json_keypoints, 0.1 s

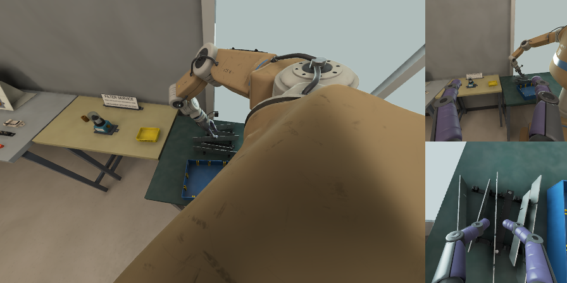R 292 -475 85, -41 -29 -86, -58 82 0, 24, tips 0 -20 146, 0 20 147. L 344 357 503, 33 -94 -7, -94 -33 -3, 126, tips 0 75 146, 0 -74 147. Base. Head -58 56. Camera 53 -59 710, 30 -48 -83, -85 -53 0
{"right": {"points": [341.7, -440.4, 188.1, 304.6, -492.8, 84.4, 279.5, -457.2, 84.6], "thumb": [0.0, -20.1, 146.2], "index": [0.0, 20.1, 146.9]}, "left": {"points": [303.6, 470.0, 511.7, 274.7, 333.0, 501.1, 412.4, 381.4, 505.7], "thumb": [0.0, 74.6, 146.0], "index": [0.0, -74.1, 146.5]}, "base": [0.0, 0.0, 0.000], "head": [-1.011, 0.975]}

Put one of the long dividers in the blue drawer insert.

{"right": {"points": [341.6, -440.9, 176.5, 305.1, -493.3, 72.6, 280.0, -458.0, 72.6], "thumb": [0.0, -19.9, 146.2], "index": [0.0, 20.3, 147.3]}, "left": {"points": [303.4, 470.3, 511.5, 274.4, 333.3, 500.8, 412.2, 381.7, 505.6]}, "head": [-1.008, 0.974]}
